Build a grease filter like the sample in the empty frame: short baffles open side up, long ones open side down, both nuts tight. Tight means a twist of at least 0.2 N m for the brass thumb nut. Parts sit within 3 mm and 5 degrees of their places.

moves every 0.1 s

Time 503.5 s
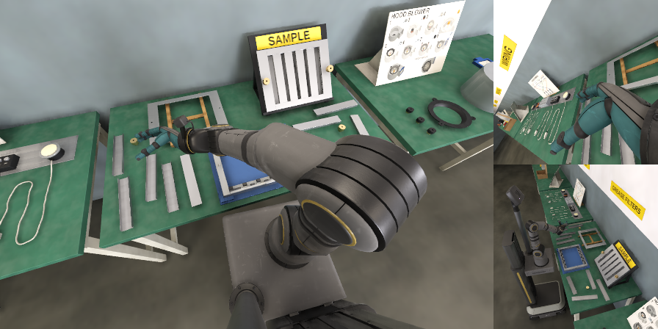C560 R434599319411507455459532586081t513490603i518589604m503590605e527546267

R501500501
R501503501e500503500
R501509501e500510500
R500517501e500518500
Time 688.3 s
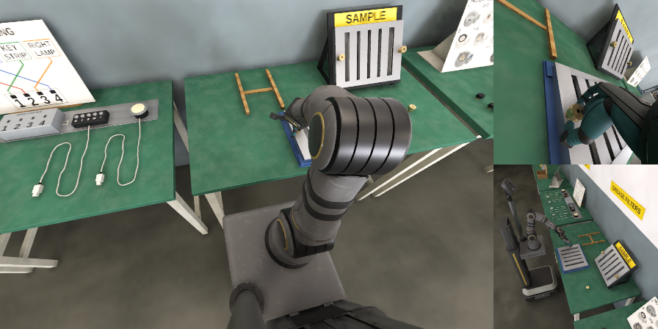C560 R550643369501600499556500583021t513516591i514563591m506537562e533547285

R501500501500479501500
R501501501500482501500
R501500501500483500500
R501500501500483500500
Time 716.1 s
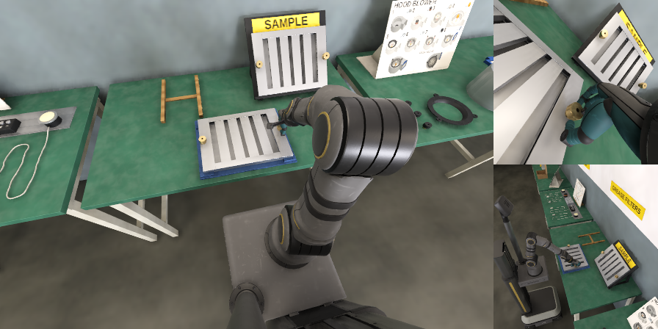C560 R534643372501600500494500600020t513517590i514562591m506537562e535547285

R500499501500480500500
R499499501500479501500
R499499501500474501500
R500499501500461501500e524507514
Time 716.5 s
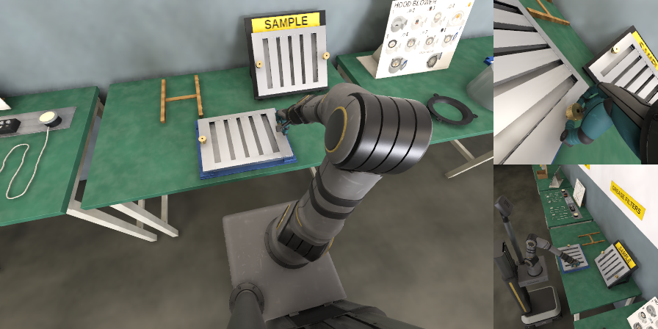C560 R534643372500600500468501595020t513517590i514562591m506537562e539548287

R500499502500448500500
R501500502500440500500
R501500501500437500500
R501501500500437500500
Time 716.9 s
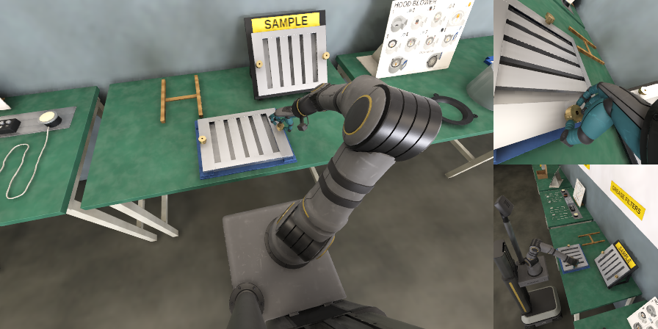C560 R534642372500600500414500551020t513517590i514562591m506537562e551553296

R501501500500438500500
R501501500499438500500
R500501500499438500500
R500501500499438500500
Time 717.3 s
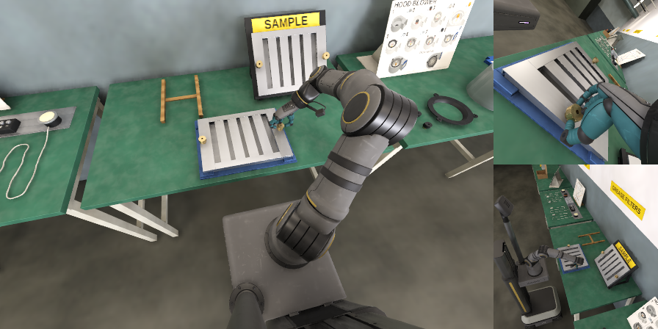C560 R534642372499600501403500474020t513517590i514562591m506537562e557564310

R499501500499438499500
R500500500500438499500
R499500500500447499500
R499500500500467499500
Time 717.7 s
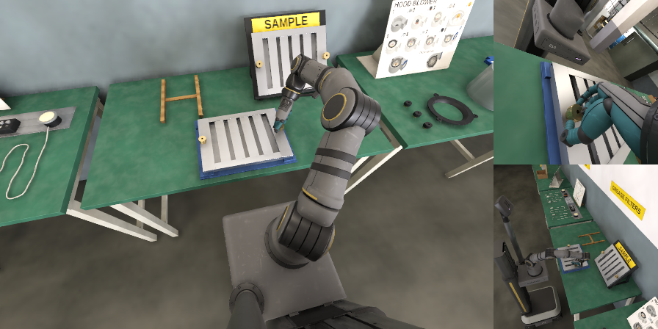C560 R534642372499600501448500414020t513517590i514562591m506537562e553574321

hold
hold
hold
hold
hold
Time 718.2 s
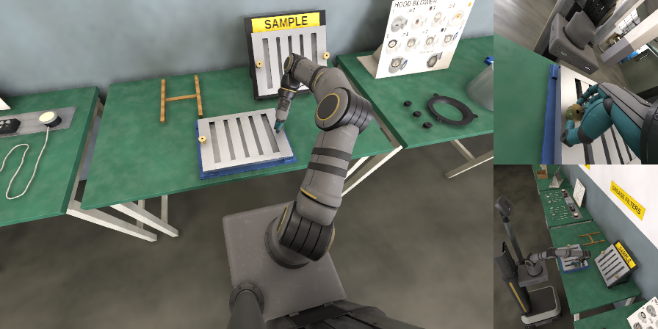C560 R534643372500600500459500409020t513517590i514562591m506537562e552575323

R500499499
hold
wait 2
Rt501502500i500498500
R500500501499502500500t501505500i500495500
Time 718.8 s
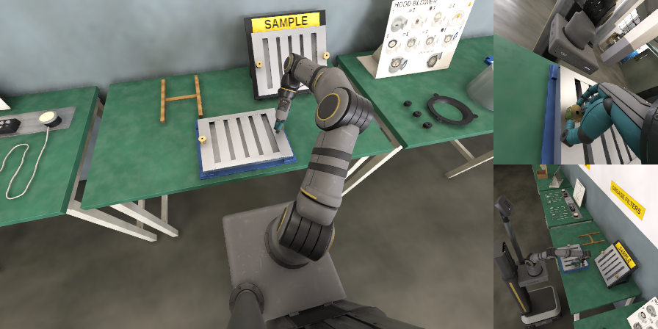C560 R533642372500600500459500409019t514517590i514561591m506537562e552575322

R500500501499505500500
R500500501500510500500i500495500
R500500500500522500500t500497500i501495500
R500500500500536500500t500500499i501497499
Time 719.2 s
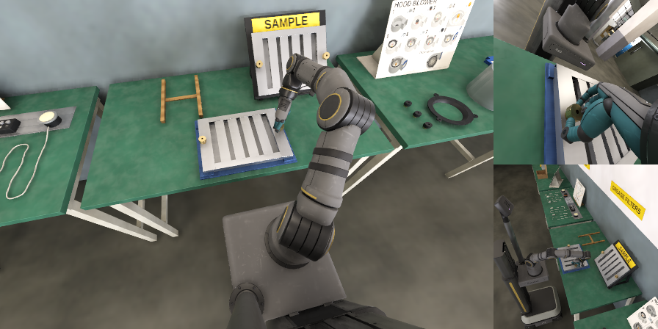C560 R533642372500600500451500413014t514521590i514557592m506537562e553574321

R501500501500549500500t500505498i501495497m500500497
R501500501500556500500t500509497i501492496
R501499501500560500500
R501499501500562501500t501508498i501491497m500500497
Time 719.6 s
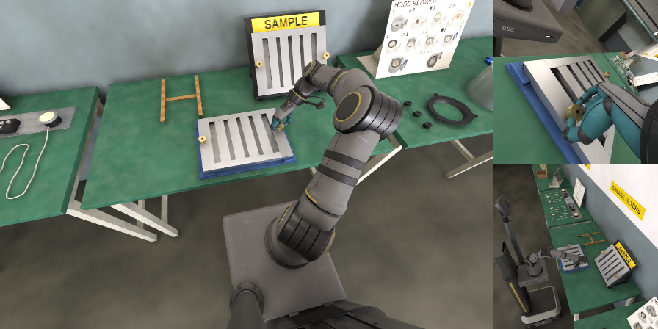C560 R533643372500600500406500465013t514521590i515556591m506537559e557566312

R501499501501562501500
R501499500501562500500m500500497
R501500500500561500500m500500497
R501500500500561500500
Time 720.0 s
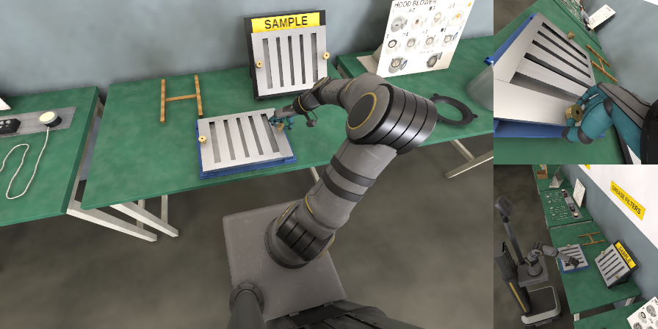C560 R534643372500600500409500542013t514521591i514556591m506537556e553554298

R501500500500561500500
R501500499500559500500t501508497m500500498
R501500499500547500500
R501500499500534500500
